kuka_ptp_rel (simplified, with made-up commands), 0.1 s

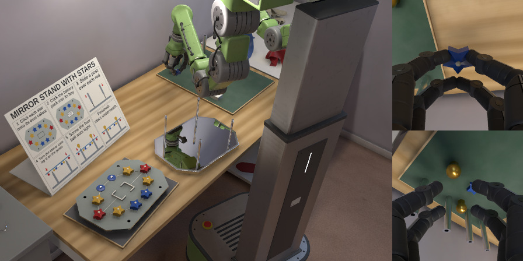R joints 5 17 25 70 145 134 -26, 591 -185 130, 11 23 -97, -91 42 0, 34, tips 18 -25 146, 18 25 146, -18 25 147, -18 -25 147. L joints -11 -2 29 92 118 148 49, 490 123 122, 11 1 -99, -15 99 -1, 15, tips 19 16 146, 18 -15 145, -18 -6 142, -18 4 141. Torso joints 732. Base. Camera -880 1054 1172, 61 -48 -64, -56 -82 8

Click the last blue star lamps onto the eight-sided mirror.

R: PTP_REL {A1 -2.73, A2 0.13, A3 -0.63, A4 0.41, A5 0.47, A6 -1.23, A7 3.35}
R: GRIP(33.6)
L: PTP_REL {A1 3.67, A2 -1.58, A3 2.49, A4 -0.30, A5 -0.83, A6 1.41, A7 -5.72}
L: GRIP(0.7)
